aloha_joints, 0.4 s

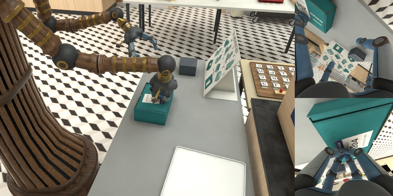R joints -26 28 31 67 13 -93 -113, 720 -33 100, -2 44 -90, -36 83 42, 0, tips 0 -7 177, 10 3 180, -1 12 180, -11 1 180. L joints -58 -18 60 114 32 -63 -23, 640 274 191, 64 -28 -72, -66 29 -69, 110, tips 0 65 179, 144 0 159, 0 -65 179, -146 0 157. Torso joints 564. Base. Camera 663 -1034 841, -1 80 -60, 100 2 0
[-1.010, -0.312, 1.054, 1.995, 0.557, -1.106, -0.394, 0.56, 0.000, 0.065, 0.179, 0.144, 0.000, 0.159, 0.000, -0.065, 0.179, -0.146, 0.000, 0.157, -0.450, 0.492, 0.536, 1.164, 0.218, -1.624, -1.964, 0.00, 0.000, -0.007, 0.177, 0.010, 0.003, 0.180, -0.001, 0.012, 0.180, -0.011, 0.001, 0.180, 0.564, 0.000, 0.000, 0.000]

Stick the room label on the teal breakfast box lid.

[-1.010, -0.313, 1.054, 1.996, 0.558, -1.107, -0.394, 0.57, 0.000, 0.065, 0.179, 0.147, 0.000, 0.157, 0.000, -0.065, 0.179, -0.146, 0.000, 0.158, -0.471, 0.396, 0.540, 1.301, 0.257, -1.668, -1.952, 0.00, 0.000, -0.002, 0.174, -0.004, 0.000, 0.171, 0.000, -0.002, 0.172, 0.003, 0.000, 0.171, 0.564, 0.000, 0.000, 0.000]
